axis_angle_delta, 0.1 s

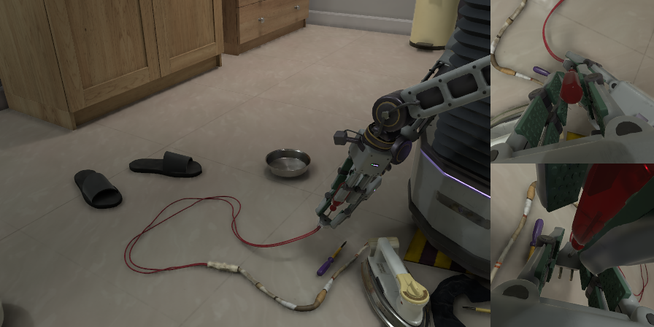R 485 -204 107, 81 3 -59, 30 -88 37, 33. L 471 -172 192, 19 -32 -93, -42 -88 22, 26. Camera 1084 489 756, -41 -77 -49, -88 48 -2

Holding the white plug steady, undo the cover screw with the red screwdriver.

right position: 0.0 0.0 0.0; gripper: 0.1
left position: 0.0 0.1 0.0; rotation: 0.18 -0.31 -0.93 22.6; gripper: 0.0
